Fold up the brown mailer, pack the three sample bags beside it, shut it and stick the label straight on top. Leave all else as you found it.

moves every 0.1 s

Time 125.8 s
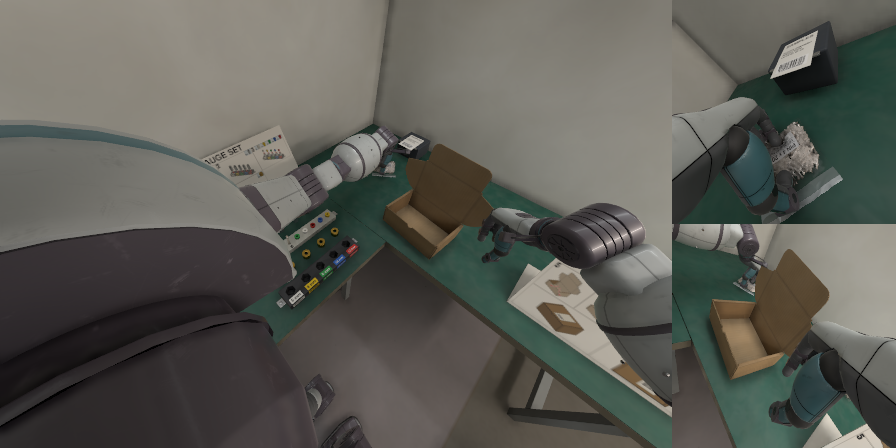C553 R601628330500600500520500598028t521524654i522591655m508555593e639590198 L557677474501600502479502402024t524472632i525410632m508446593e477609360

Lt502484497i502515497m500501496
Lt503480495i503519495
Lt502482496i502516496m500500496
Li502514497m500500496
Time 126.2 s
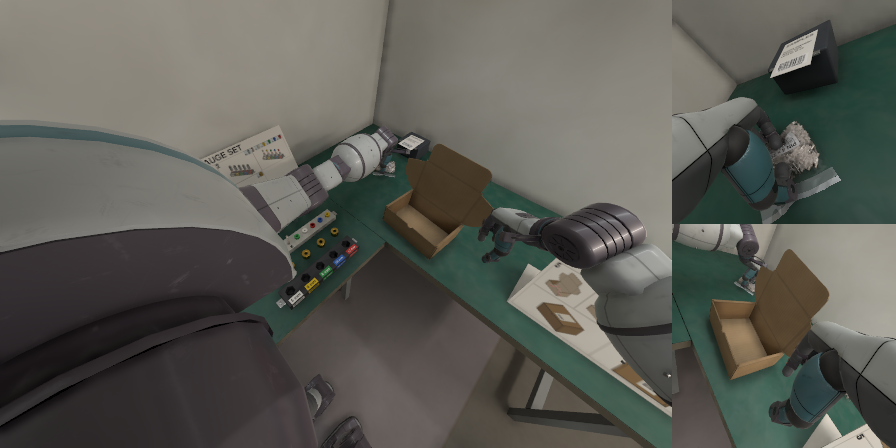C553 R601628329500600500520500598028t521524654i522591655m508555593e639590197 L557677474501600502479502402008t525461629i526418630m509446588e477609360

Lt502487497i502513497m500500496
L499512499498500501500t502488497i502514497m500500496
Lt501488496i502515496m500500496
Lt501487496i502515497m500500496
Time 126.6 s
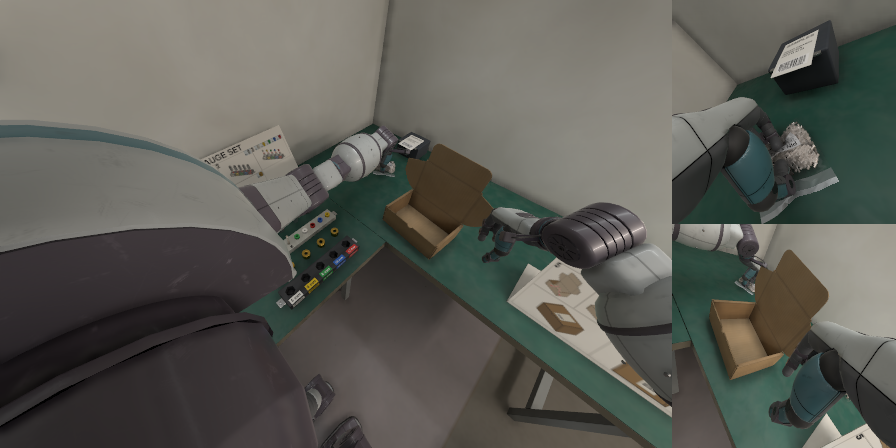C553 R601628329500600501520500598028t521524654i522591655m508555593e639590198 L557677474501600501479501402003t525457629i527421631m509446583e478609360

Lt501487495i502515496m500500496
Lt502487496i503516496m500499497
L499513498t502486495
Lt502486495i503516495m500498499
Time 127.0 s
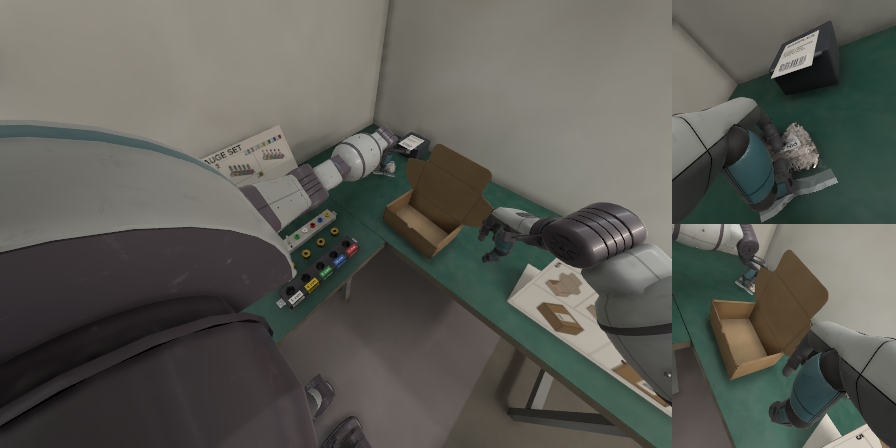C553 R601628329500600501520500598028t521524654i522591655m508555593e639590198 L557677474501600501480502402001t525456630i528423632m509445580e478609360

Lt502485494i502516494
Li502516494m500499499
Li502516494
L499510498t502486494i503516494
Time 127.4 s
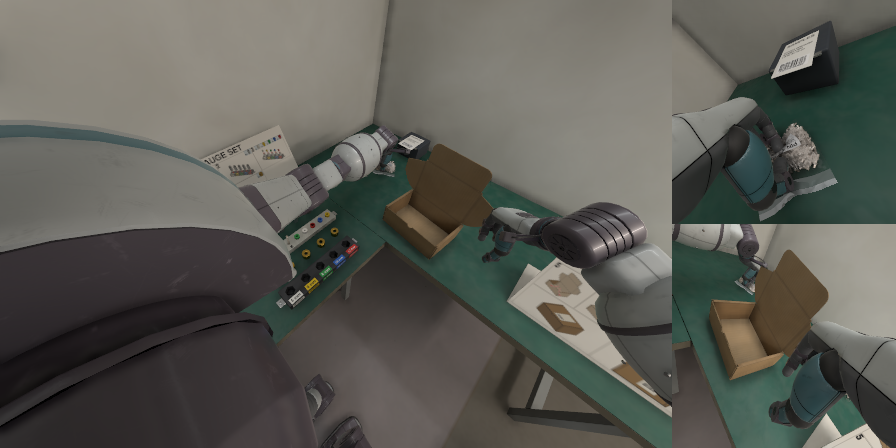C553 R601628329500600501520500598028t521524654i522591655m508555593e639590198 L557677474501600501480502402000t525454629i527425632m509444579e478609360

L499503498t502486494
L499493498i503516494e493497503
L500479498t502487495i502517493
L501464499t503486494i502519491
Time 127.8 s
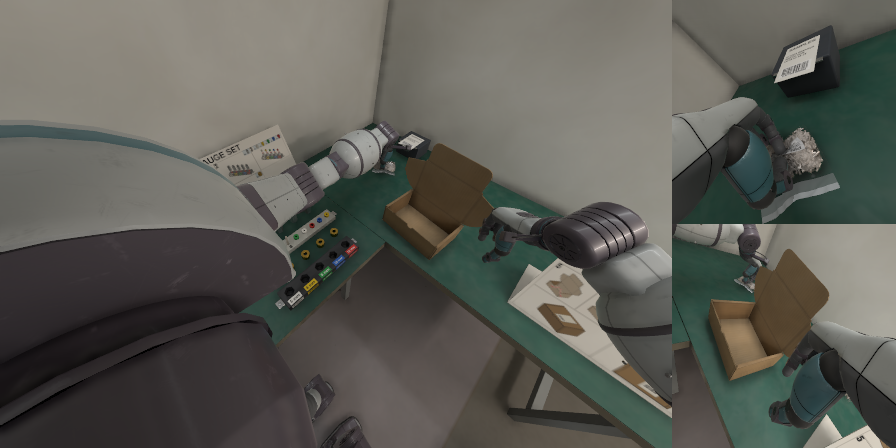C553 R600628329500600500520500598028t521524654i522591655m508555593e638590196 L556672472500600500479500402000t524452631i528427635m509444578e474608360

L500451500t503483492i503519490
L499446500t504482490i503519489
L499449499t504482490i503518489
L500451500t504481490i504518489
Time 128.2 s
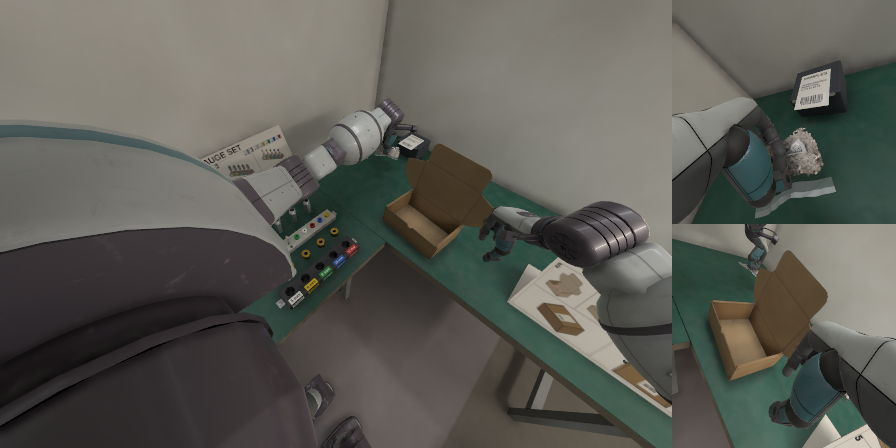C553 R601627329500600501520500598028t521524654i522591655m508555593e639590197 L557650472500600501479501402000t523450632i528431635m509444578e471604363

L500451501i504518489
L500458500t504482490e497485509
L499475499t504482489i504519488
Lt504481489
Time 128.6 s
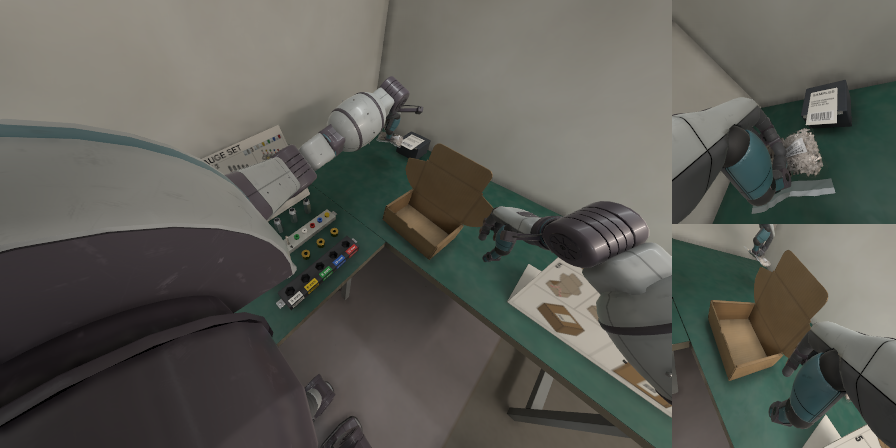C553 R601628329500600500520500598028t521524654i522591655m508555593e639590197 L556637472500600500479500402000t523448632i527432635m509444578e469599367

Li504519488
Li504520487
Lt505481488
Lt505480487i504520486
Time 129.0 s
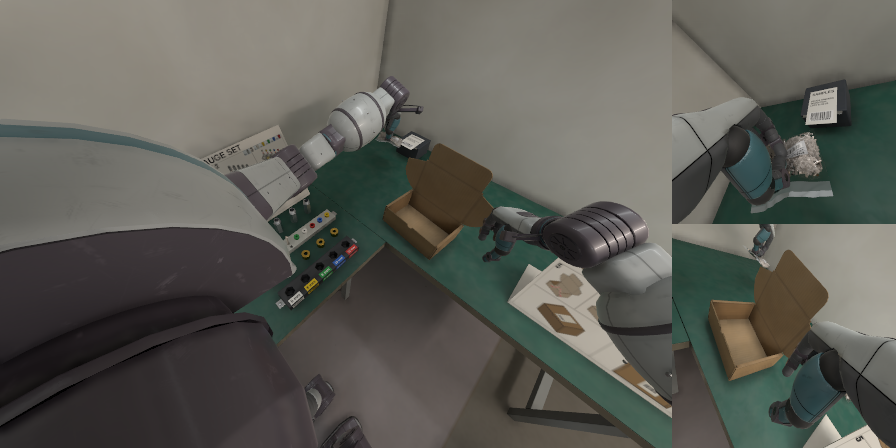C553 R601628329500600500520500598028t521524654i522591655m508555593e639590196 L557637472500600500479500402000t522448633i528433636m509444578e469599366

Li504520486
hold
L500500500
Li504520486
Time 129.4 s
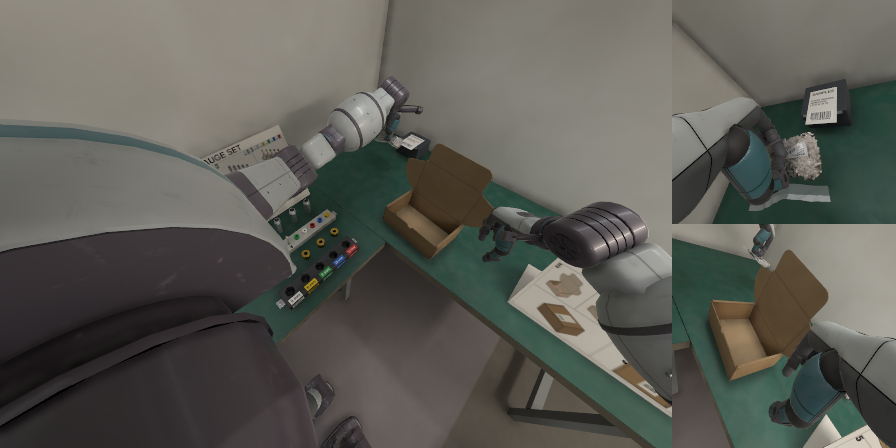C553 R601628329500600500520500598028t521524654i522591655m508555593e639590197 L557637472500600500479500402000t520448633i528433636m509444578e469599366

Lt507479487
hold
Li504521485
L497497493500503500500
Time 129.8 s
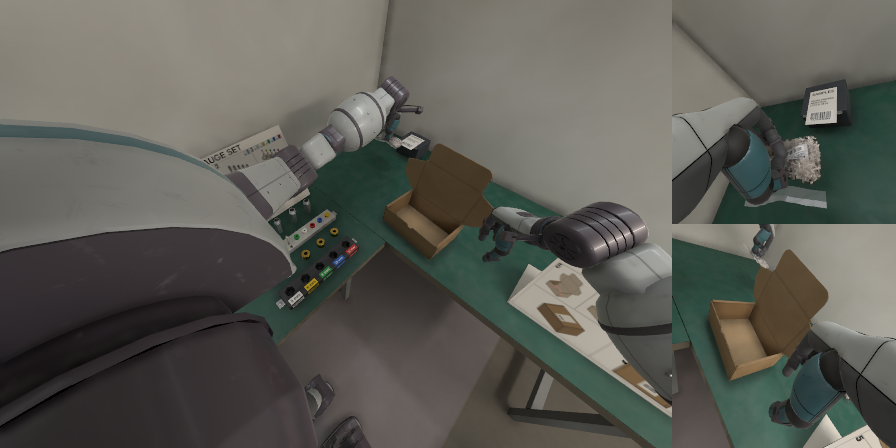C553 R601628329500600500520500598028t521524654i522591655m508555593e639590197 L557637472500600500479500402000t519447633i528434637m509444578e469599366

L492493480500511499500
L488489470500517499500t509479487
L484486466500519499500
L485486466499519500500i504521485
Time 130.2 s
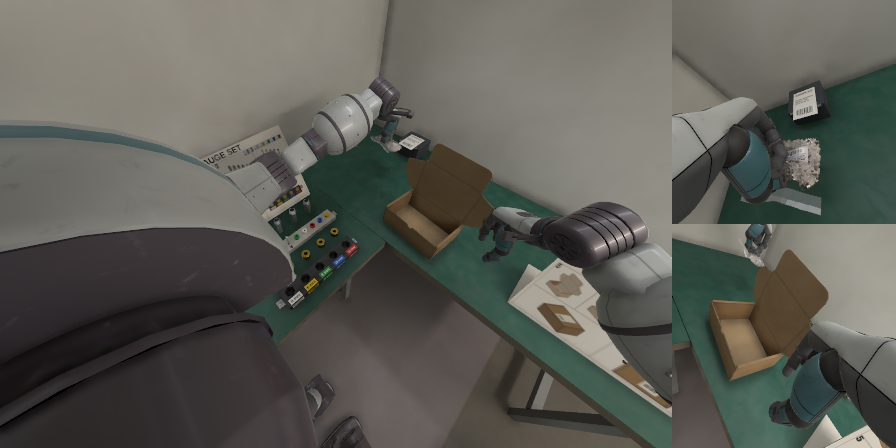C553 R601628329500600500520500598028t521524654i522591655m508555593e639590197 L552633460500600502457502410000t518446633i528434637m509444578e455602365

L485487466499519500500i504521484
L487488466499519499500
L486488466498519499500t510479487i504521484
L486487466498519500500e465490499
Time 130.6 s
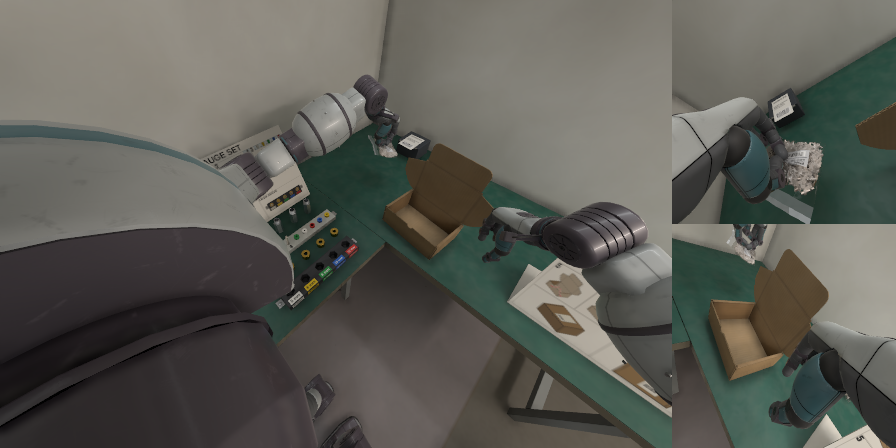C553 R601628329500600500520500598028t521524654i522591655m508555593e639590196 L547628446501600502434502425000t516445633i528435637m509444578e439602363

L485486467499520500500i504521483
L485487467499520499500i504521483
L486487467498519499500t512480487
L489488467498519500500i504521483
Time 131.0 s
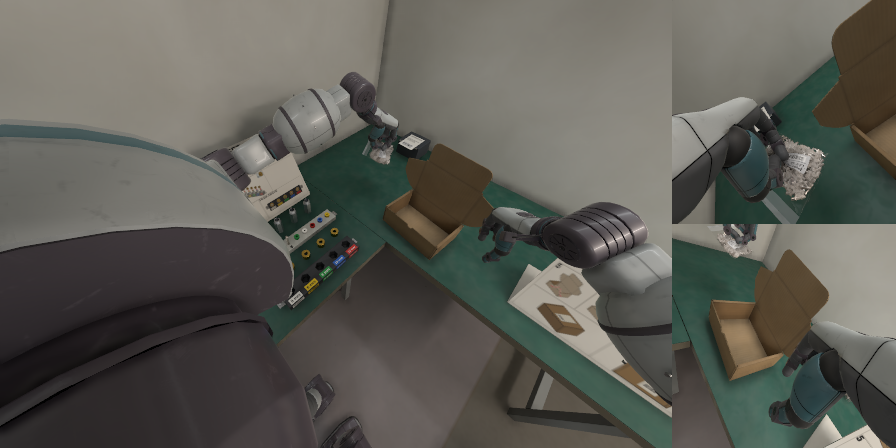C553 R601628329500600500520500598028t521524654i522591655m508555593e639590197 L541623432501600502416502446000t515443632i528436637m509444578e425598362

L492489467498519500500i504521483
L496492467498519500500
L500495469498520500500
L506496470499520499500
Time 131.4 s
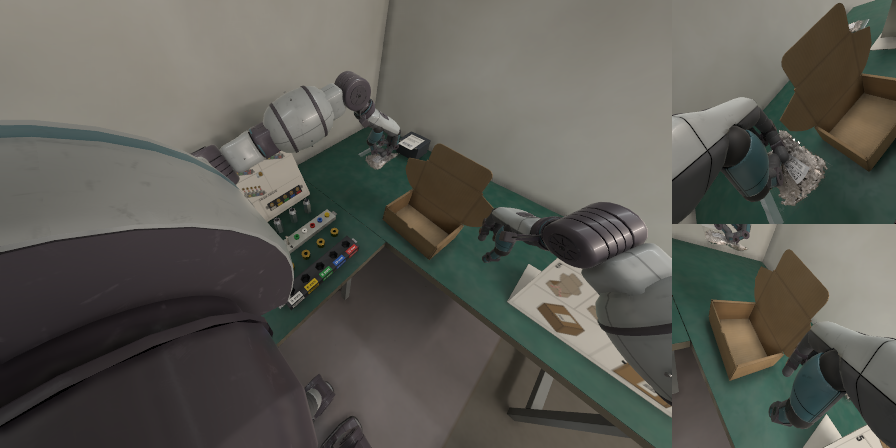C553 R601628329500600500520500598028t521524654i522591655m508555593e639590197 L540621420501600501405502468000t515442632i529439636m509444578e418595361

L511499471499519499500
L516502471498519500500t512483489
L520503472498519500500
L523505473499519500500
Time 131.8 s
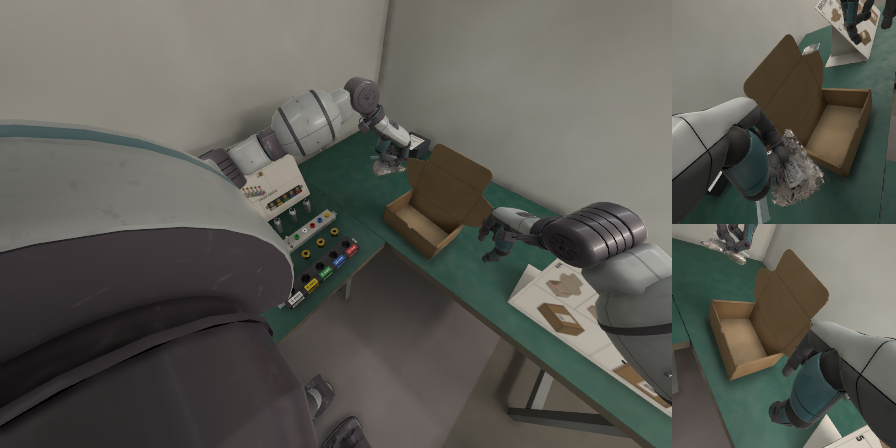C553 R601628329500600500520500598028t521524654i522591655m508555593e639590197 L548623406502600500400502499000t515440631i529440636m509444578e422597361

L524505473499519499500i504517485
L524506472499519499500
L524505473499519500500
L524505473499519500500
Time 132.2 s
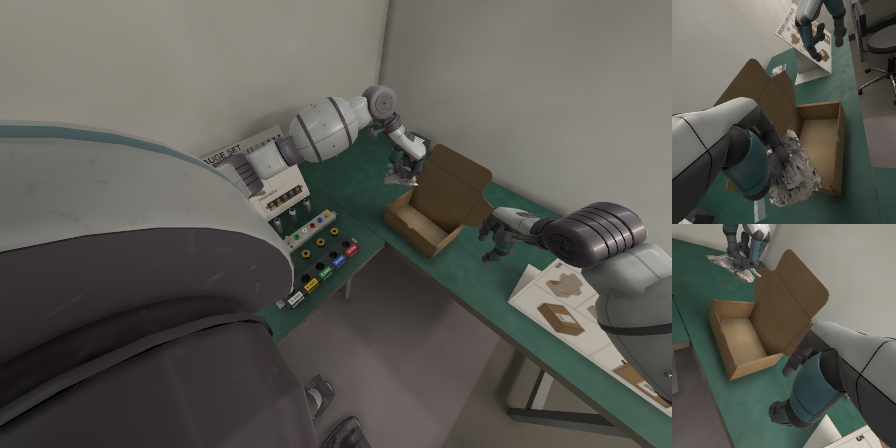C553 R601628329500600500520500598028t521524654i522591655m508555593e639590197 L558626395502600499404502527000t515440631i529440636m509444578e433601362

L524505473499519500500
L524506472500519500500
L524506473500519499500
L525507473499519499500
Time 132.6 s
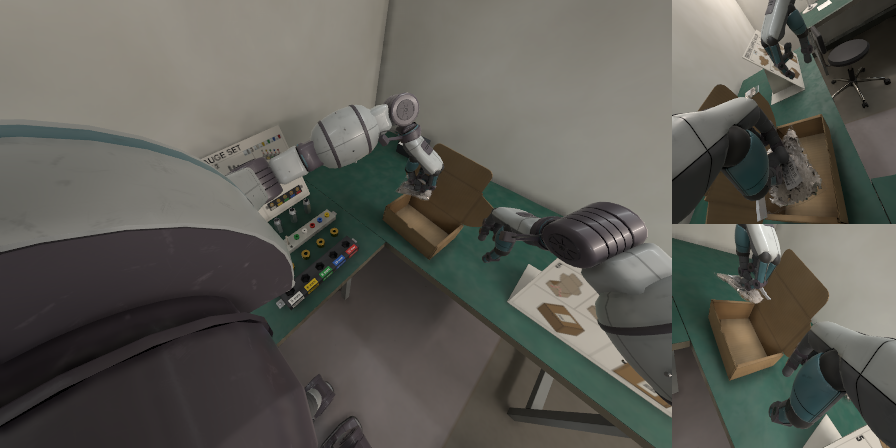C553 R601628329500600500520500598028t521524654i522591655m508555593e639590197 L568629384503600499415503553000t515440631i529441636m509444578e445605362

L527510475498519499500
L532515480497518497500
L537524486495515495500
L532524492495511495500
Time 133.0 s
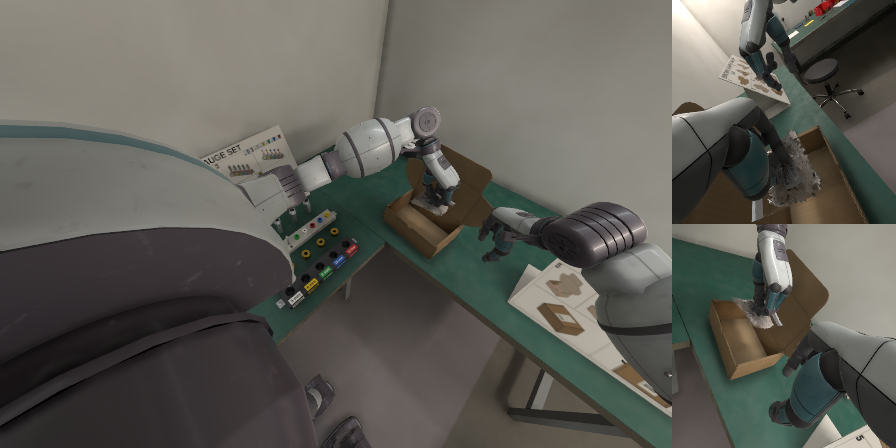C553 R601628329500600500520500598028t521524654i522591655m508555593e639590197 L582638376507599492430510571000t515440631i529441636m509444578e462609361

L518513496497506497500
hold
hold
hold
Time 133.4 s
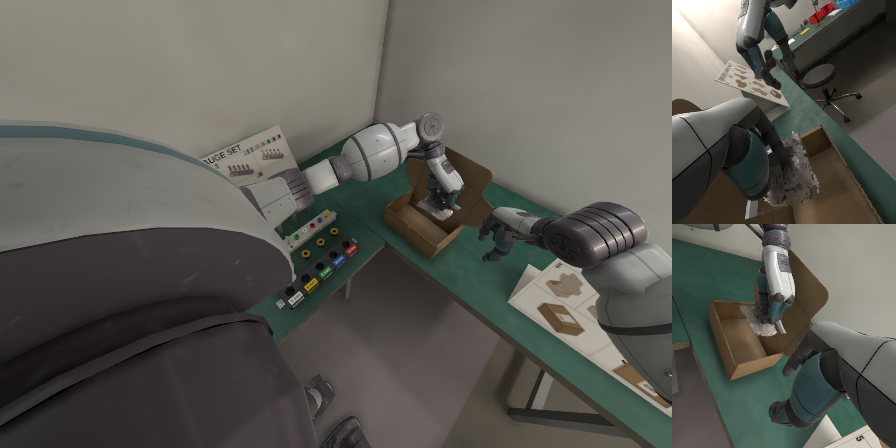C553 R601628329500600500520500598028t521524654i522591655m508555593e639590197 L585640376508599491433512573000t515440630i529441635m509444578e467611359

L499498500
hold
hold
hold
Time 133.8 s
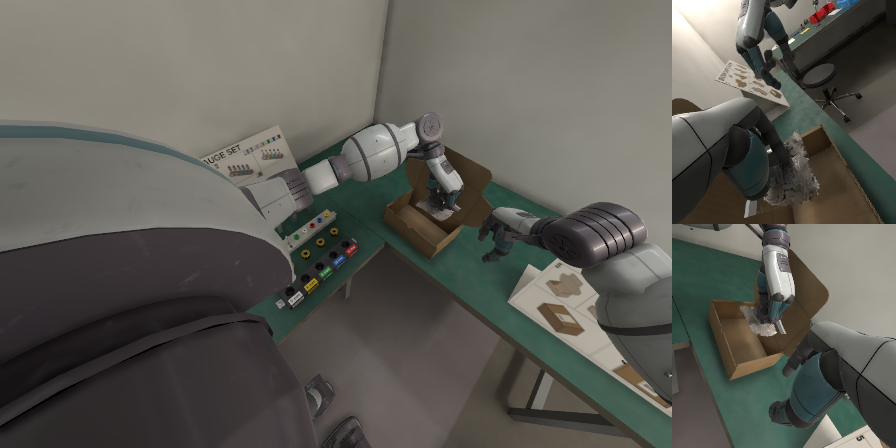C553 R600628329500600500520500598028t521524654i522591655m508555593e638590197 L585640376508599491433512573000t515439630i529441635m509444578e467611359

hold
hold
Li504515486
hold
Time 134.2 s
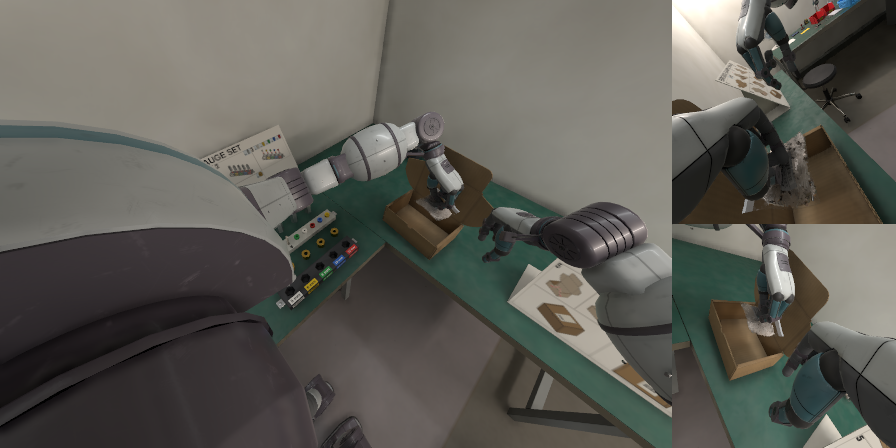C553 R601628329500600500520500598028t521524654i522591655m508555593e639590197 L585640376508599491433512573000t514439630i529443633m509444578e467611359

hold
Li503513489
hold
hold
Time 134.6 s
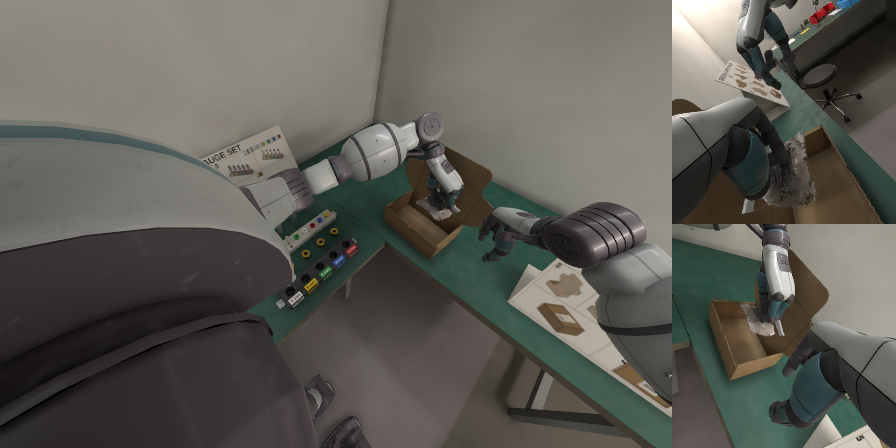C553 R601628329500600500520500598028t521524654i522591655m508555593e639590197 L585640376508599491433512573000t514439630i529443633m509444578e467611359

hold
hold
hold
hold
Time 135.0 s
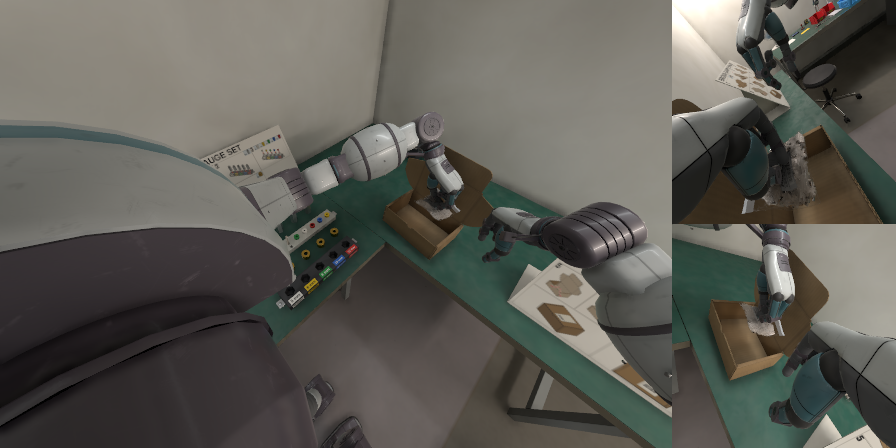C553 R601628329500600500520500598028t521524654i522591655m508555593e639590197 L585640376508599491433512573000t515439630i529444633m509444578e467611359

Lt513486491
hold
hold
hold
hold
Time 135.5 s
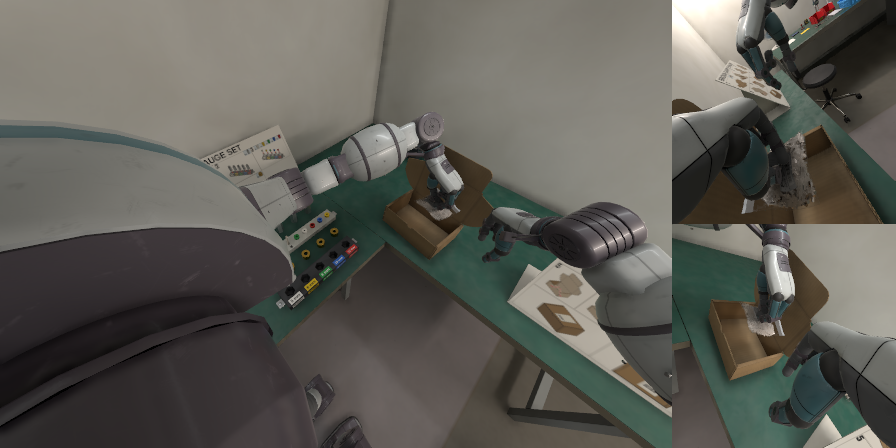C553 R601628329500600500520500598028t521524654i522591655m508555593e639590197 L585640376508599491433512573000t515439630i529444633m509444578e467611359

hold
Li503512489
hold
hold
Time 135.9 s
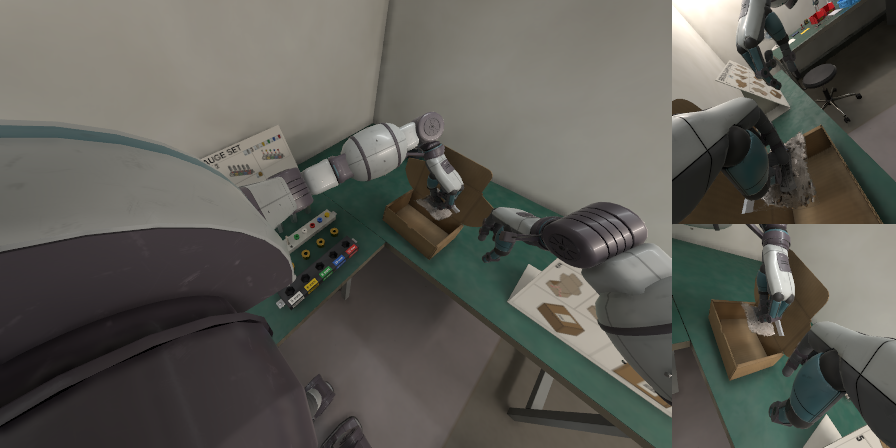C553 R601628329500600500520500598028t521524654i522591655m508555593e639590197 L585640376508599491433512573000t515439630i529444633m509444578e467611359

hold
hold
hold
hold
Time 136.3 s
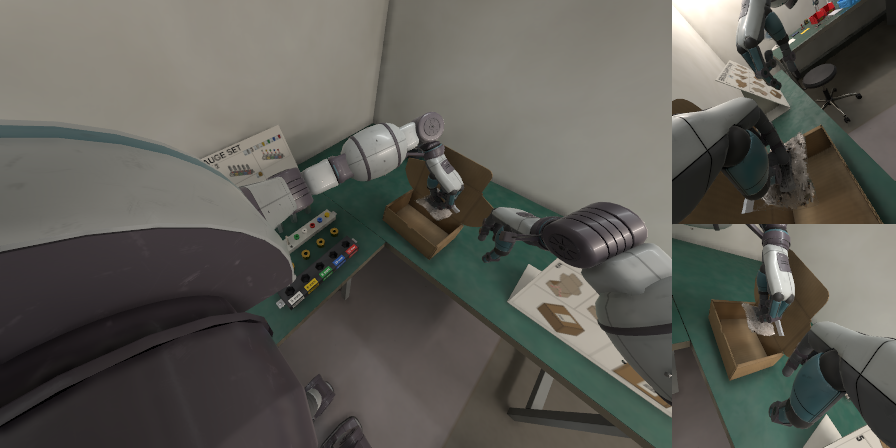C553 R601628329500600500520500598028t521524654i522591655m508555593e639590197 L585640376508599491433512573000t515439630i529444633m509444578e467611359

hold
hold
hold
hold
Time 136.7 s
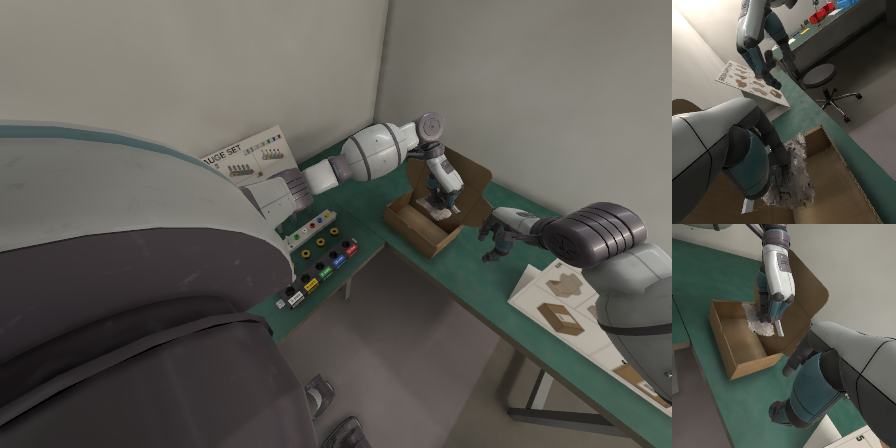C553 R601628329500600500520500598028t521524654i522591655m508555593e639590197 L585640376508599491433512573000t515438630i529444633m509444578e467611359

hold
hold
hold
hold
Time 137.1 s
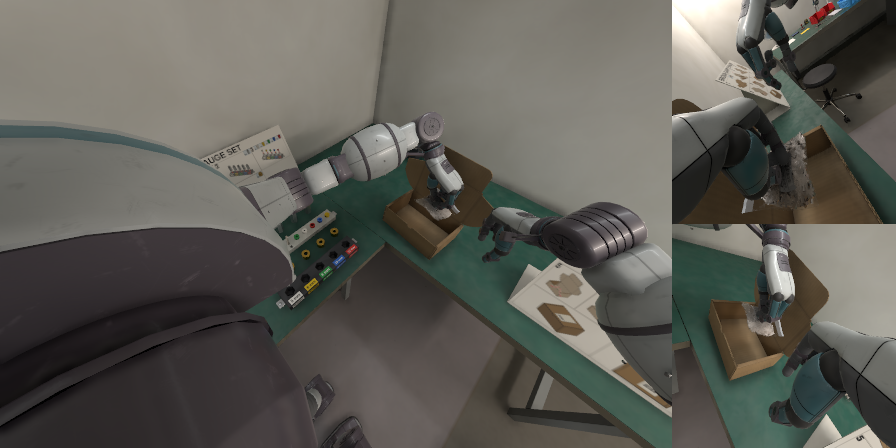C553 R601628329500600500520500598028t521524654i522591655m508555593e639590197 L585640376508599491433512573000t515438630i529445632m509444578e467611359

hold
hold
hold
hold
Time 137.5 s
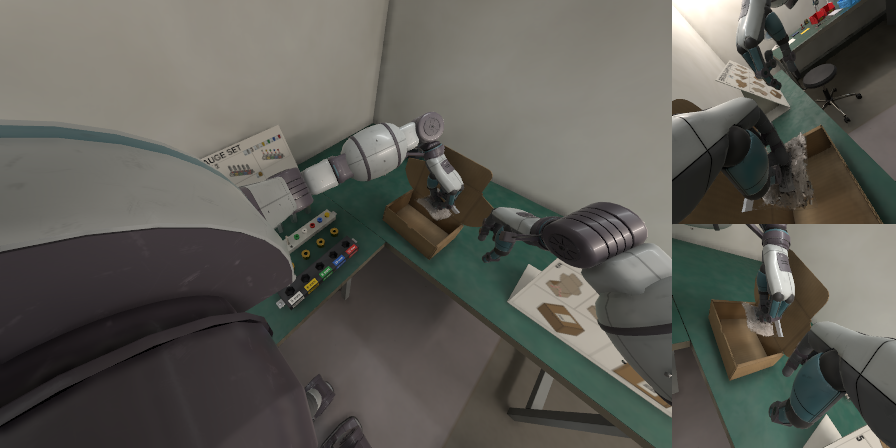C553 R601628329500600500520500598028t521524654i522591655m508555593e639590197 L585640376508599491433512573000t515438630i530445632m509444578e467611359

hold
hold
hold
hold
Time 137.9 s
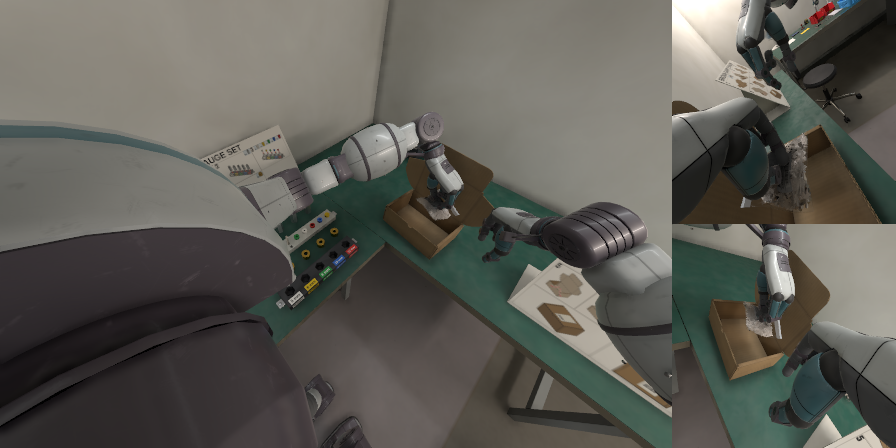C553 R601628329500600500520500598028t521524654i522591655m508555593e639590197 L585640376508599491433512573000t515438630i530445632m509444578e467611359

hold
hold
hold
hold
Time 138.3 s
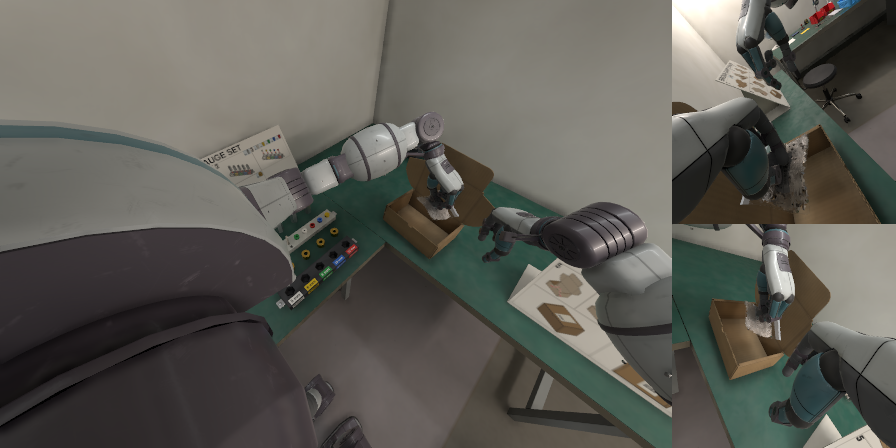C553 R601628329500600500520500598028t521524654i522591655m508555593e639590197 L585640376508599491433512573000t515438630i530446632m509444578e467611359

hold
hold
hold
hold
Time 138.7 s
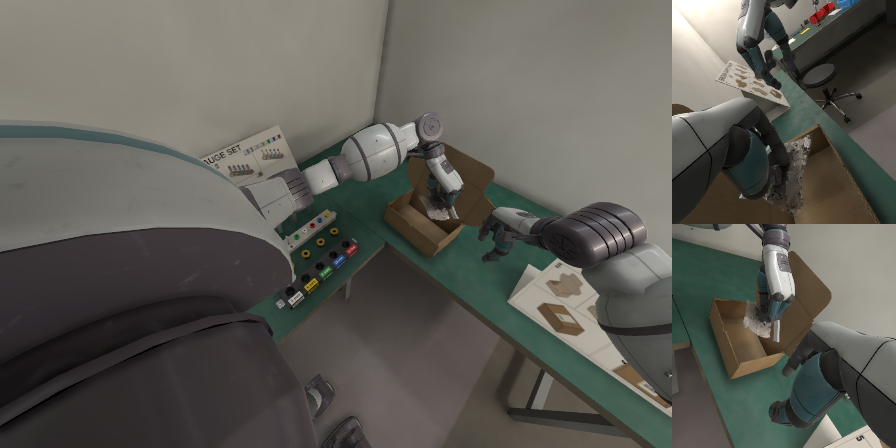C553 R601628329500600500520500598028t521524654i522591655m508555593e639590197 L585640376508599491433512573000t515438630i530446631m509444578e467611359

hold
Li502509492
hold
hold
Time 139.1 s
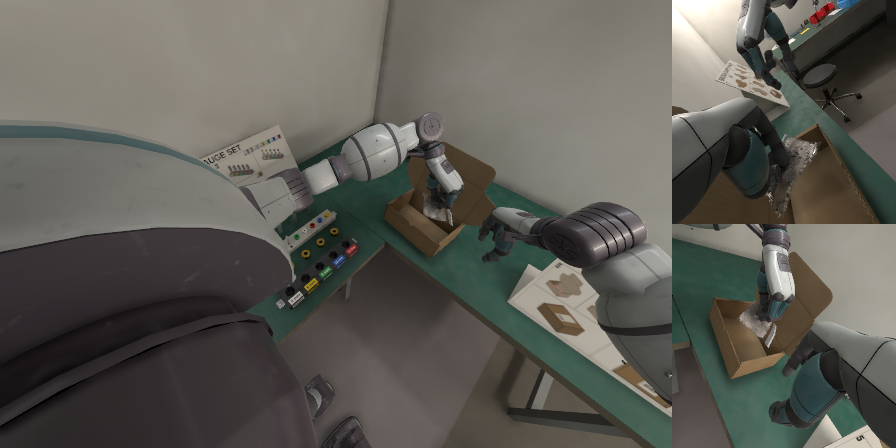C553 R601628329500600500520500598028t521524654i522591655m508555593e639590197 L585640376508599491433512573000t515438630i530448630m509444578e467611359

hold
hold
hold
hold
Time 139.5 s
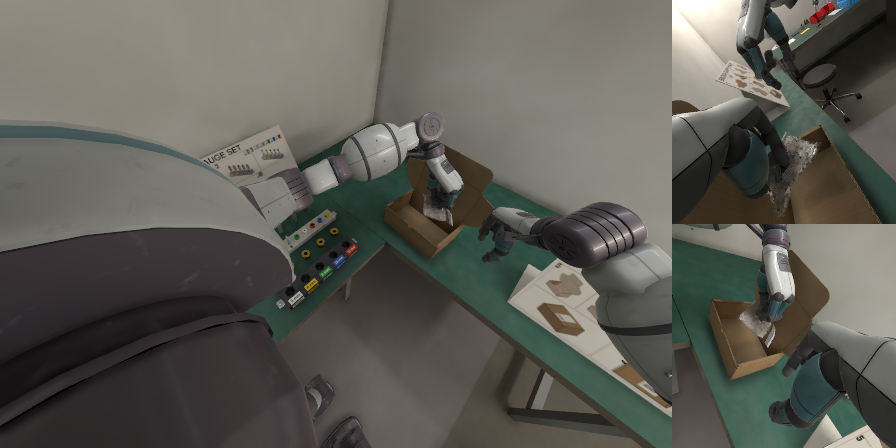C553 R601628329500600500520500598028t521524654i522591655m508555593e639590197 L585640376508599491433512573000t515438630i530448630m509444578e467611359

hold
hold
hold
hold
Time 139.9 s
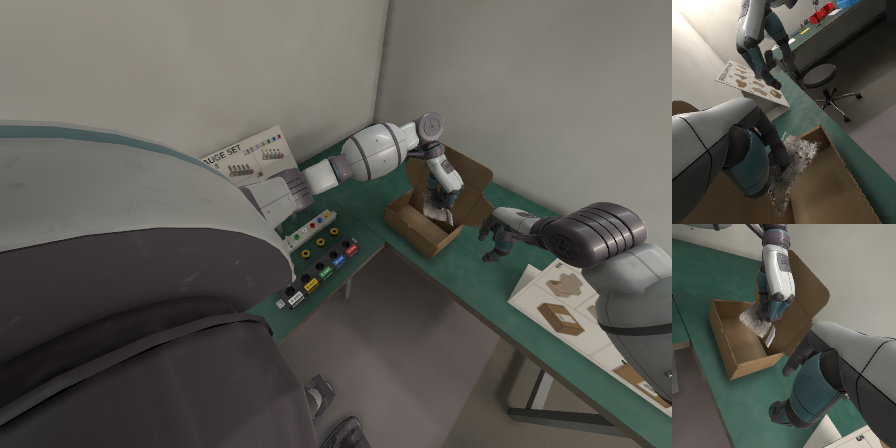C553 R601628329500600500520500598028t521524654i522591655m508555593e639590197 L585640376508599491433512573000t515437630i530448630m509444578e467611359

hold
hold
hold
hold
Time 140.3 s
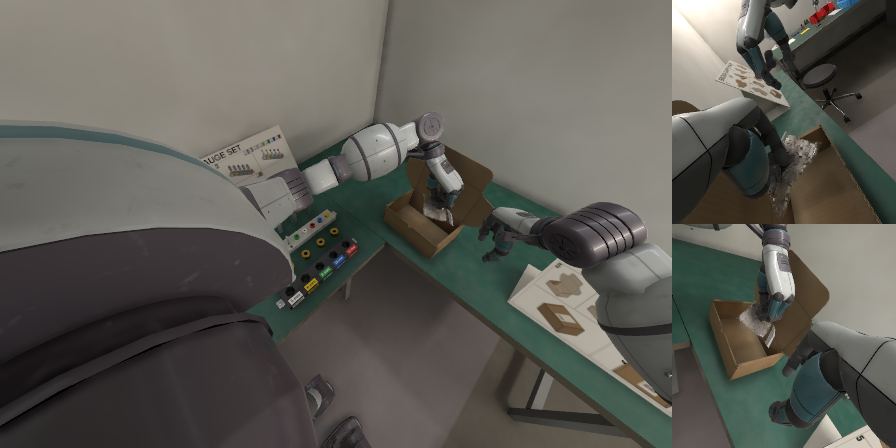C553 R601628329500600500520500598028t521524654i522591655m508555593e639590197 L585640376508599491433512573000t515437630i530448630m509444578e467611359

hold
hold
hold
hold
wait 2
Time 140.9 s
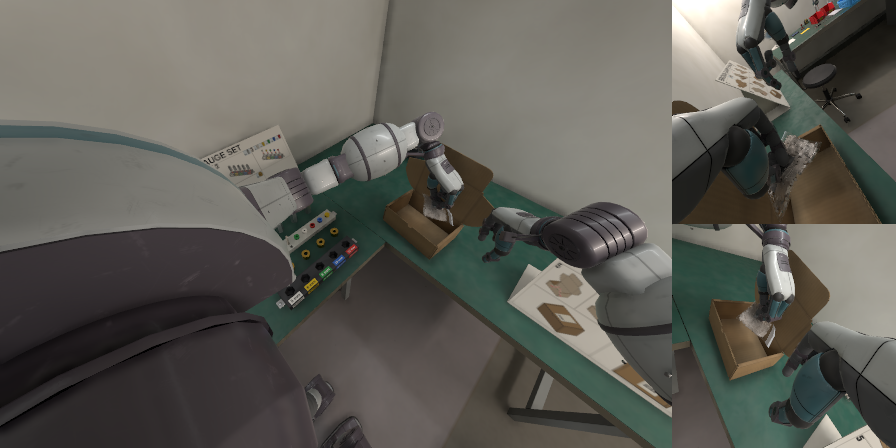C553 R601628329500600500520500598028t521524654i522591655m508555593e639590197 L585640376508599491433512573000t515437630i530448630m509444578e467611359

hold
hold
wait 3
L502500501500505500500
L503502502500511500500
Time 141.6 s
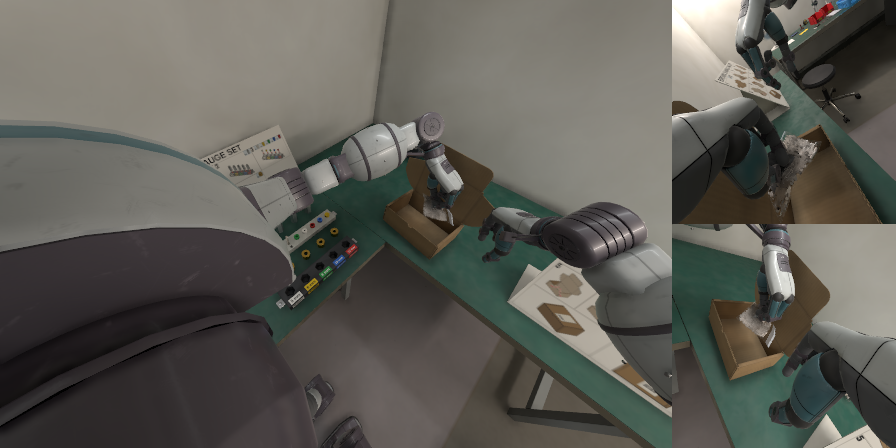C553 R601628329500600500520500598028t521524654i522591655m508555593e639590197 L585640376508599491435512575000t515437630i530448630m509444578e468610359

L504503503500514500500
L504504504501513501500
L504509503501512501500
L503516501500511501500
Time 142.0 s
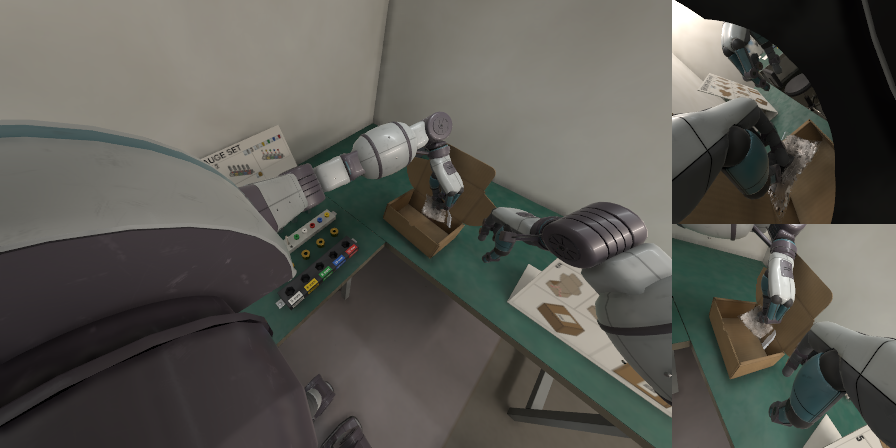C553 R601628329500600500520500598028t521524654i522591655m508555593e639590197 L587642377506599490448512585000t515437630i530448630m509444578e476608360

L501528501500507500500
L501537500
L500542500
L500539500
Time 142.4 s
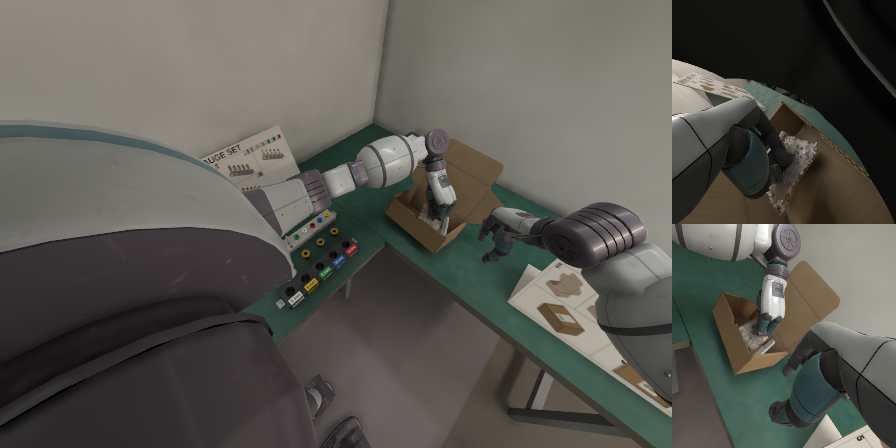C553 R600628329500600500520500598028t521524654i522591655m508555593e639590197 L587658378505599489456512589000t515437630i530448630m509444578e480611357

L500534500
L500529499t511488491i502507493
L499516500t510498497i500497499m500501503
Lt509520503i497477505m500502509
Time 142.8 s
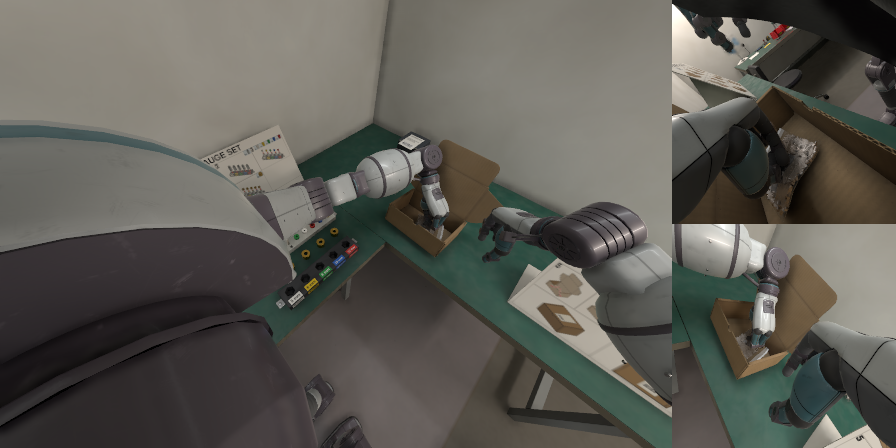C553 R601628329500600500520500598028t521524654i522591655m508555593e639590197 L587671378505599489456512589000t515437630i530447630m509444579e482614354

Lt505532504i495464506m500501509
L500499499t503535504i495461507m500500508
Lt509542506i494457508
Lt513546506i492454509
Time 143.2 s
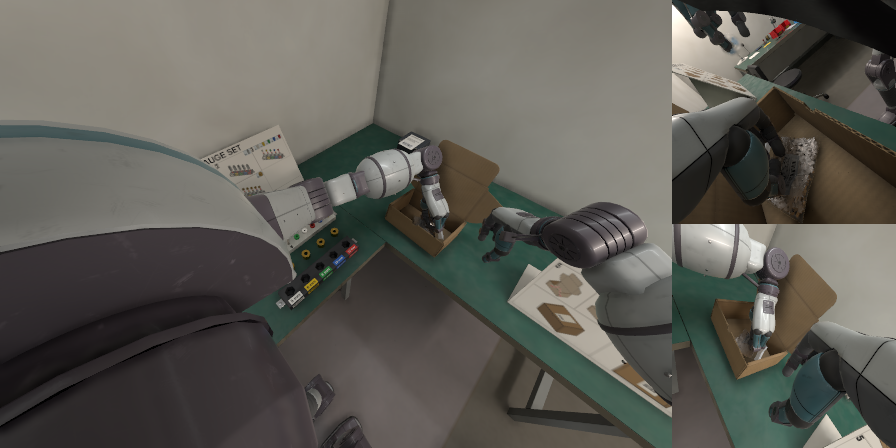C553 R601628329500600500520500598028t521524654i522591655m508555593e639590197 L588670377506599490456512589011t518463631i526417634m509446589e482614354

Lt511524501i497484501m500500504
Lt503501500i500502500
Lt499491500i501509501
hold
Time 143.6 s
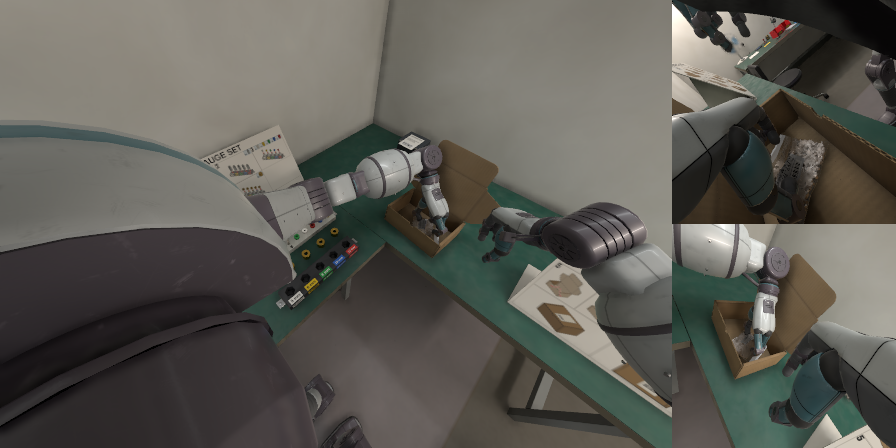C553 R601628329500600500520500598028t521524654i522591655m508555593e639590197 L587670378505599490456512589035t526480633i524405635m509446593e482614354

Lt498495500
hold
hold
hold
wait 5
